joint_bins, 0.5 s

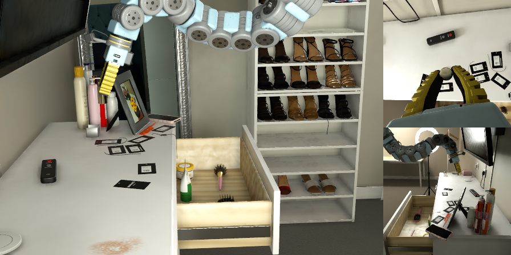R joints -25 11 28 24 51 -34 15, 736 67 421, 36 8 -93, 21 -98 0, 22. Torso joints 544. Base. Camera 524 1504 708, -2 -96 -27, -100 3 -2

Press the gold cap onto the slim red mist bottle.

158 133 134 122 145 128 84 9 128 128 128 128
